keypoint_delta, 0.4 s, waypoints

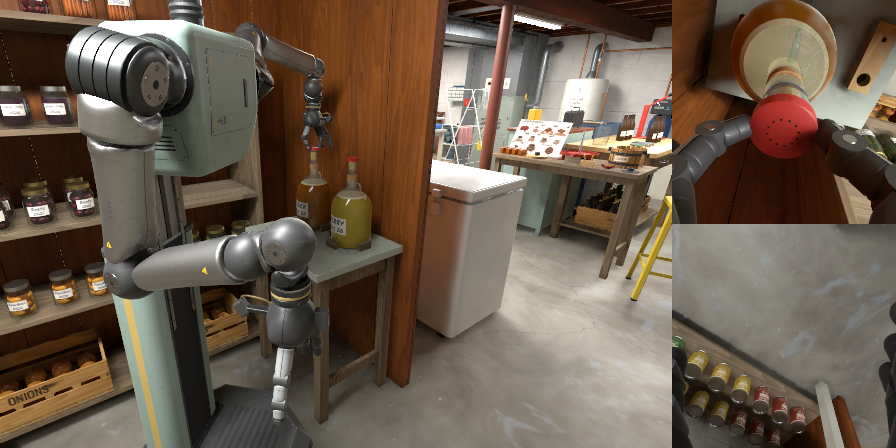R -64 441 475, 0 100 0, 18 0 98, 126, tips 0 -75 145, 23 74 147, 0 74 147, -23 74 147. L -91 233 1567, 1 100 -2, -64 -1 -77, 36, tips 0 27 144, 23 -79 145, 0 -27 146, -23 -79 145. Base. Camera 586, 0 35 94, 100 -1 0

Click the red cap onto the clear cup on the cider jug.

R500500499 L500524499510501512490500488t500459478i500501500m500557459r500500500 B500500500
